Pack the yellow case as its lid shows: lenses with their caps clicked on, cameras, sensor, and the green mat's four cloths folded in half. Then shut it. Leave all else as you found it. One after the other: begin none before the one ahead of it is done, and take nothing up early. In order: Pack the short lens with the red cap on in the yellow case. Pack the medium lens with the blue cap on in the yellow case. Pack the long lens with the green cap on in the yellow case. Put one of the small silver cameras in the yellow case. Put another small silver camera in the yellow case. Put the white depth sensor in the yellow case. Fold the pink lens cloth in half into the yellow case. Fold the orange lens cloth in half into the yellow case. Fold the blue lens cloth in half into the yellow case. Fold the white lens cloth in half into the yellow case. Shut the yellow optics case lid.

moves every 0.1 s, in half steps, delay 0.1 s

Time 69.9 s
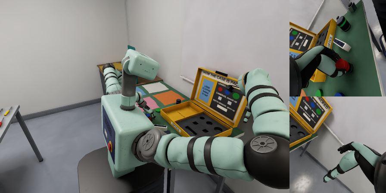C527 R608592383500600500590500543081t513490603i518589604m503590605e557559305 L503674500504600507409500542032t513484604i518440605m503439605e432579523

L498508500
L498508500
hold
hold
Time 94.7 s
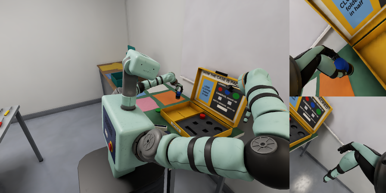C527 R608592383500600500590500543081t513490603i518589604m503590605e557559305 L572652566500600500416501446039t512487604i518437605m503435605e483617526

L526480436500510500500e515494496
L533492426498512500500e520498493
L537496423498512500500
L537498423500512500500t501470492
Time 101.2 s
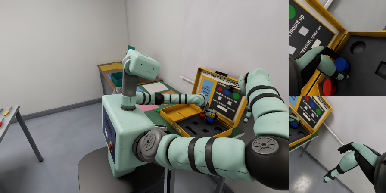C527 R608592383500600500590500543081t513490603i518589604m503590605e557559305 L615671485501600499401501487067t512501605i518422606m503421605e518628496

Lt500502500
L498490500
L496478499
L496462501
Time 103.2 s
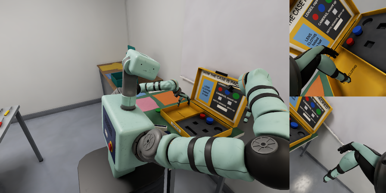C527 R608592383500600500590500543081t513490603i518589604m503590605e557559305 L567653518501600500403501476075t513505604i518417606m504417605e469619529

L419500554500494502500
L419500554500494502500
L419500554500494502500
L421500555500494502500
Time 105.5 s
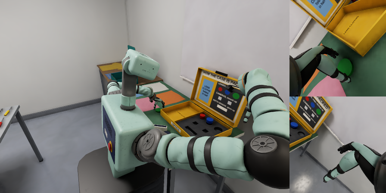C527 R608592383500600500590500543081t513490603i518589604m503590605e557559305 L525678547500600500406500466075t513505604i518417606m504417605e434613527

hold
hold
L500500500
L500504500
L498508500
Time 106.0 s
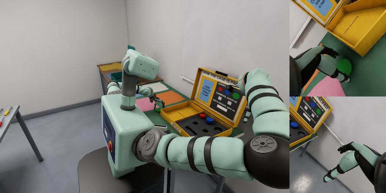C527 R608592383500600500590500543081t513490603i518589604m503590605e557559305 L525679547500600500406500466075t513505604i518417606m504417605e434613527

L499512498
L498516500
L498516500
L499510498
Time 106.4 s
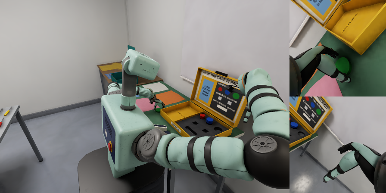C527 R608592383500600500590500543081t513490603i518589604m503590605e557559305 L525683547500600500406500466075t513505604i518417606m504417605e434616527

L498504500
L498500500
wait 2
Lt500494500i500505500m500505500
Lt500489500i500510500m500511500
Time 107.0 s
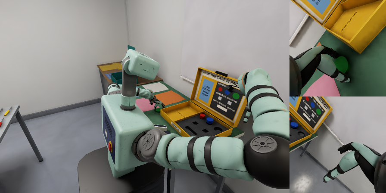C527 R608592383500600500590500543081t513490603i518589604m503590605e557559305 L525684547500600500406500466074t513504605i518417606m504417605e434617527

Lt500489500i500511500m500512500
Lt500489500i500510500m500512500
Lt500489500i500511500m500510500
Li500504500m500502500
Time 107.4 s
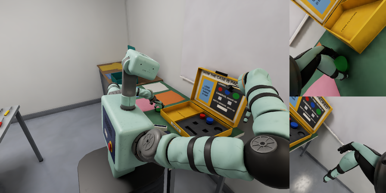C527 R608592383500600500590500543081t513490603i518589604m503590605e557559305 L525684547500600500406500466053t513494605i518429606m504429606e434617527

Lt501478497i499509499m500505498
Lt502468494i499515498m500508498
Lt502470494m500510498
Lt502469493i499520496m500514497
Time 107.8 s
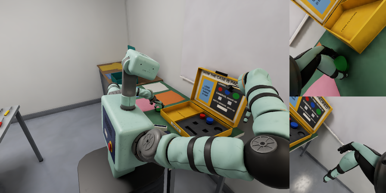C527 R608592383500600500590500543081t513490603i518589604m503590605e557559305 L525684547500600500406500466050t513492605i518430606m503428605e434617527

hold
hold
Li499519497
hold
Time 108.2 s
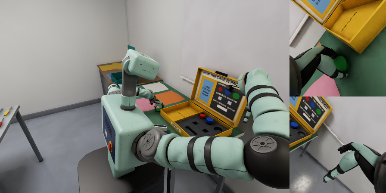C527 R608592383500600500590500543081t513490603i518589604m503590605e557559305 L525684547500600500406500466049t513492605i518431605m503429605e434617527

hold
L497490497
L495480497
L493466496
L489452493
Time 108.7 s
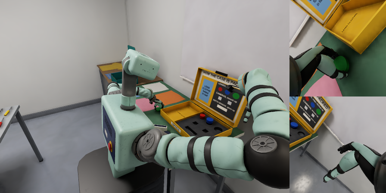C527 R608592383500600500590500543081t513490603i518589604m503590605e557559305 L524682547500600500406500466049t513492605i518431605m503429605e434616527

L487436493
L486428488
L487432476500506500500
L490442467500510500500
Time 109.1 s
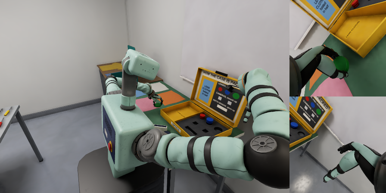C527 R608592383500600500590500543081t513490603i518589604m503590605e557559305 L522668545500600501406500466049t513492605i518431605m503429605e431603527

L497456454500516500500
L502470443500522502500
L504482433500526502500
L506490425500528500500
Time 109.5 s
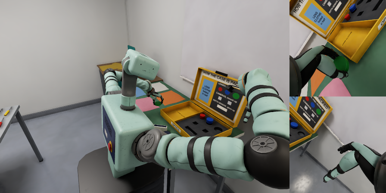C527 R608592383500600500590500543081t513490603i518589604m503590605e557559305 L522660533500600501402500482049t513492605i518431605m503429605e431588525

L506494423500530500500
L506496423498532500500
L506496423498532500500
L508494424500530500500
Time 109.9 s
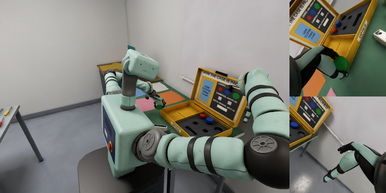C527 R608592383500600500590500543081t513490603i518589604m503590605e557559305 L524660518500600501400500502049t513492605i518431605m503429605e432591526

L509496422500530500500
L509496422500530500500
L508494424500530500500
L508494424500530500500
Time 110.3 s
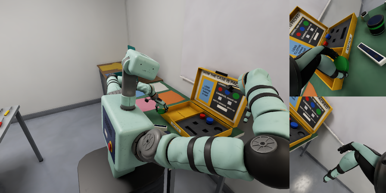C527 R608592383500600500590500543081t513490603i518589604m503590605e557559305 L526659499500600502404500528049t513492605i518431605m503429605e436602528

L508496424500530502500t501469493m502513498
L508496424500530502500
L508494424500530500500
L508494424500530500500
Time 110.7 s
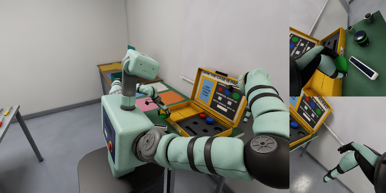C527 R608592383500600500590500543081t513490603i518589604m503590605e557559305 L529659483500600503413498549049t512492605i518431605m504429605e445613530

L508496424498530500500
L506496423498530500500
L506494423500530500500
L508496426500530500500
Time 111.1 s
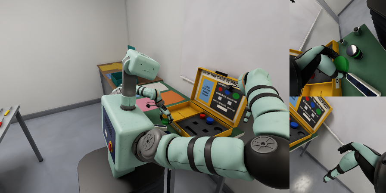C527 R608592383500600500590500543081t513490603i518589604m503590605e557559305 L530658468500600503424498565049t511491605i518431605m504428605e456619530

L504502431500526502500e566540483
L500512442500522502500e552540482
L495522460500514500500
L491526477500508500500
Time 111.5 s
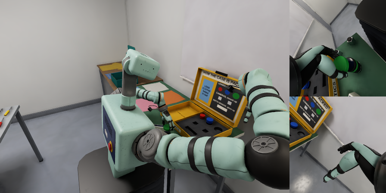C527 R608592383500600500590500543081t513490603i518589604m503590605e557559305 L531661454500600503438497578049t511491605i518431605m504428605e470627527

L490522489
L493514496
L496506499t504469493
hold
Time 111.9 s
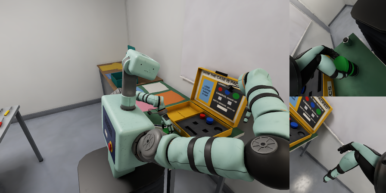C527 R608592383500600500590500543081t513490603i518589604m503590605e557559305 L530665452500600503439497580049t511491605i518431605m504428605e470632525

hold
hold
L498500500499500496500
L496504499499500494500
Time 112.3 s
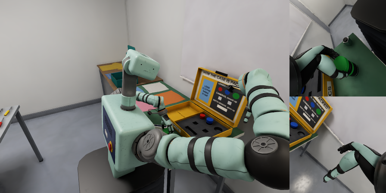C527 R608592383500600500590500543081t513490603i518589604m503590605e557559305 L530666452501600503439498580049t513492605i518431605m504429605e470633525

L496506499
L498506500500500498500
L498506500
L498506500
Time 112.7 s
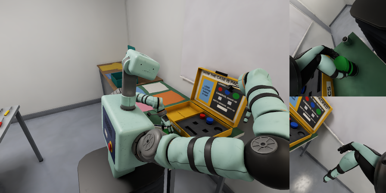C527 R608592383500600500590500543081t513490603i518589604m503590605e557559305 L530667452503600503439499580049t513492605i518431605m504429605e468634524

L498508500
L498508500
L498508500
L498508500
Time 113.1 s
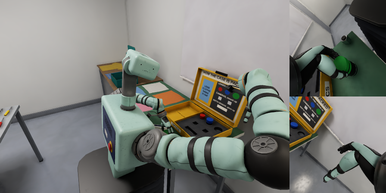C527 R608592383500600500590500543081t513490603i518589604m503590605e557559305 L530670452503600503439499580049t513492605i518431605m504429605e467636524

L498508500
L498510500
L498512500
L498514500
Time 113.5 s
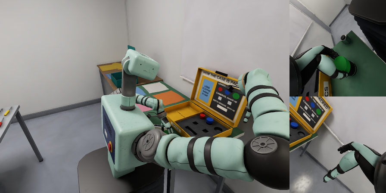C527 R608592383500600500590500543081t513490603i518589604m503590605e557559305 L530671452503600503439500579049t513492605i518431605m504429605e467636523

hold
hold
L500506502
L500502502
L498498500
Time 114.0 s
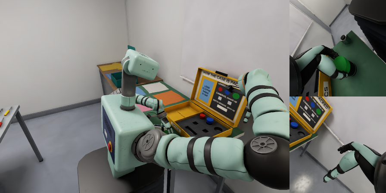C527 R608592383500600500590500543081t513490603i518589604m503590605e557559305 L530671452503600503439500579049t513492605i518432605m504430605e467636523

L498492500
L498486500
L498482500
hold
